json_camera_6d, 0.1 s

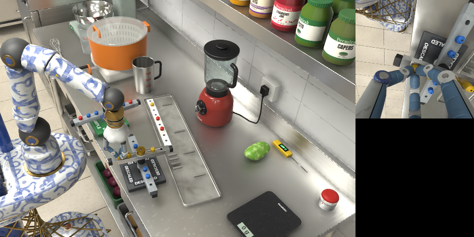R -214 129 1319, -2 76 65, 99 -8 13, 5, tips 0 -10 147, 9 5 146, -9 5 146. Base. Camera 1107, 2 -76 -65
{"arm": {"position": [-0.214, 0.129, 1.319], "rotation": [-0.151, -0.646, 0.748, 0.988, -0.082, 0.129], "gripper": 0.005, "thumb": [0.000, -0.010, 0.147], "index": [0.009, 0.005, 0.146], "middle": [-0.009, 0.005, 0.146]}, "base": [0.000, 0.000, 0.000]}

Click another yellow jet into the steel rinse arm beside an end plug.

{"arm": {"position": [-0.213, 0.125, 1.319], "rotation": [-0.147, -0.647, 0.748, 0.989, -0.079, 0.126], "gripper": 0.000, "thumb": [0.000, -0.004, 0.144], "index": [0.004, 0.002, 0.143], "middle": [-0.004, 0.002, 0.144]}, "base": [0.000, 0.000, 0.000]}
